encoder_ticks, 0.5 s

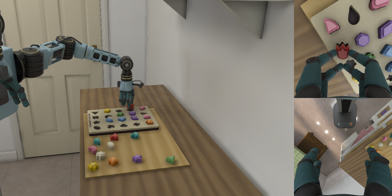R joints 119 28 -80 120 124 -97 6, 282 -37 1220, 0 0 -100, 0 100 0, 112, tips 19 -66 131, 19 66 131, -19 66 131, -19 -66 131. L joints 81 113 -100 79 -82 73 -110, 207 695 962, 0 0 -100, 27 -96 0, 23, tips 19 19 131, 19 -21 131, -19 -6 127, -19 8 127. Torso joints 774. Base. Camera 943 -433 1513, -45 82 -36, 88 48 2
3403,2368,1139,3412,3464,949,2118,112,19,-66,131,19,66,131,-19,66,131,-19,-66,131,2969,3339,911,2942,1111,2875,791,23,19,19,131,19,-21,131,-19,-6,127,-19,8,127,774,0,0,2048

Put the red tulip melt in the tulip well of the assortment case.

3403,2368,1139,3412,3464,949,2118,112,19,-66,131,19,66,131,-19,66,131,-19,-66,131,2965,3329,899,2931,1113,2865,783,9,19,10,128,19,-6,126,-19,-3,127,-19,6,126,774,0,0,2048
